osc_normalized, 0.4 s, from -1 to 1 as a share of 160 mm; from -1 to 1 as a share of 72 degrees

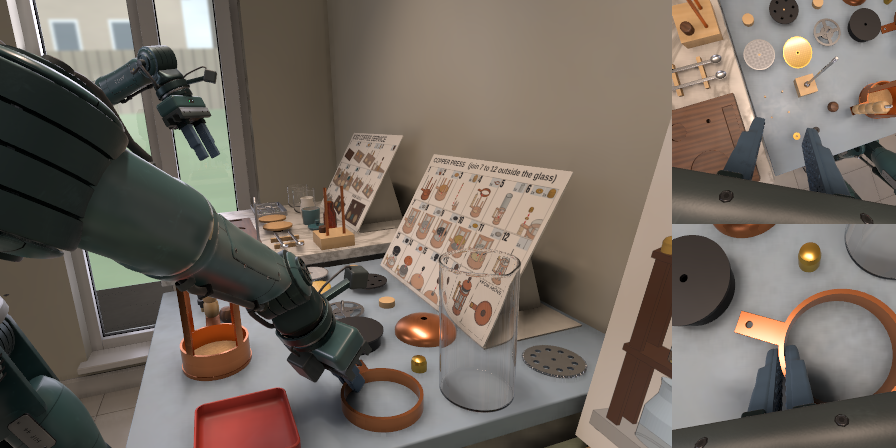R 517 -178 16, 46 26 -85, 50 -87 0, 6. L 367 284 310, 37 -21 -91, -50 -87 0, 38. Base. Camera 367 -678 367, 26 93 -24, 96 -29 -6

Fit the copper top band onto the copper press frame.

[-0.002, 0.007, 0.062, 0.000, 0.000, 0.000, 1.00, 0.000, 0.000, 0.000, 0.000, 0.000, 0.000, 0.31, 0.000, 0.000, 0.000]
